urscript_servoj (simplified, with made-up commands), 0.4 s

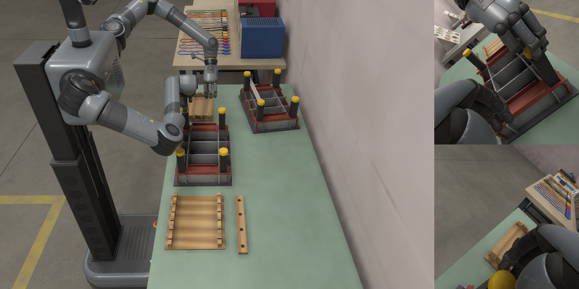R joints 56 15 -74 104 61 -57 -5, 351 222 175, -2 2 -100, -16 99 2, 29, tips 17 24 123, 26 69 125, 6 69 124, -14 43 57. L joints 80 91 -106 99 146 -54 -96, 462 358 177, 1 -1 -100, -1 100 -1, 44, tips 17 -16 124, 26 -77 124, 6 -77 125, -15 -77 121. Torso joints 788. Base. Camera 489 -1073 1044, 1 76 -64, 100 -2 -1
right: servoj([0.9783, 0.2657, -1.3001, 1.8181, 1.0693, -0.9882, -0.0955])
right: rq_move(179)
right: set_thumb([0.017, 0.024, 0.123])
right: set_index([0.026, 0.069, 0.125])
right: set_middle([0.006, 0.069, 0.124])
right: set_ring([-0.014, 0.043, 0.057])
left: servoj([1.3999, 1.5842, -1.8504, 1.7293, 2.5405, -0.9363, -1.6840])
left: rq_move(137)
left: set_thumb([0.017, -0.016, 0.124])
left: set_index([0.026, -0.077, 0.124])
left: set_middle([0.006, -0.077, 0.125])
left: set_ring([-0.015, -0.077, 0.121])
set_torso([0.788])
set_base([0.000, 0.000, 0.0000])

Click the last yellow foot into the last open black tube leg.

right: servoj([0.9683, 0.2597, -1.3123, 1.8023, 1.0603, -0.9746, -0.1034])
right: rq_move(219)
right: set_thumb([0.021, 0.061, 0.108])
right: set_index([0.024, 0.048, 0.118])
right: set_middle([0.006, 0.048, 0.115])
right: set_ring([-0.013, 0.043, 0.057])
left: servoj([1.3990, 1.5827, -1.8499, 1.7265, 2.5417, -0.9375, -1.6854])
left: set_middle([0.006, -0.078, 0.125])
set_base([0.000, 0.000, -0.0002])
